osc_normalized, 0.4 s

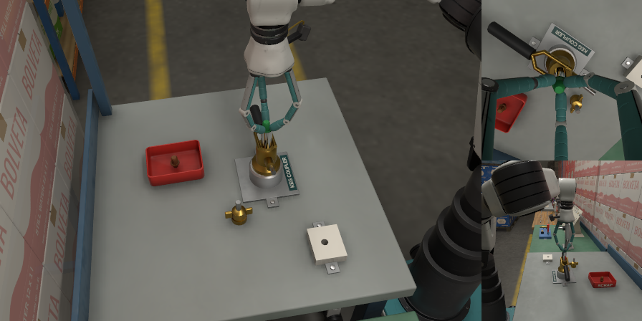R 439 -153 163, 0 0 -100, 0 100 0, 13, tips 0 -16 198, 8 5 198, -13 6 198. Camera 597 476 814, -10 -64 -76, -98 20 -3

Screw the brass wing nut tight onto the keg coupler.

[-0.003, 0.000, 0.012, 0.000, 0.000, 0.000, 0.84, 0.000, 0.009, 0.000, 0.000, 0.000, 0.000, -0.007, 0.006, 0.000]
